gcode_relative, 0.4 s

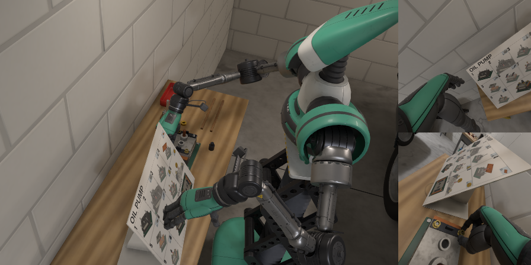R 490 -48 87, 0 0 -100, 36 93 -1, 2, tips 15 34 123, 16 58 124, 7 44 67, -10 40 59, -21 40 54. L 372 465 342, 0 0 -100, -100 0 0, 96, tips 15 12 123, 21 -106 124, 4 -106 125, -13 -107 122, -28 -104 102. Base. Camera 390 1023 1132, 0 -74 -67, -99 -9 11

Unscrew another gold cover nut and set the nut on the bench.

T1 G91 G1 X-1.7 Y2.0 Z-0.2 A-0.2 B-0.1 C44.0 S0.0
T1 M100 (thumb) 0.8 6.8 -2.3
T1 M100 (index) 1.9 -6.1 -2.7
T1 M100 (middle) 0.0 0.1 -2.6
T1 M100 (ring) -0.3 1.4 -2.2
T1 M100 (little) -0.5 0.7 -2.2
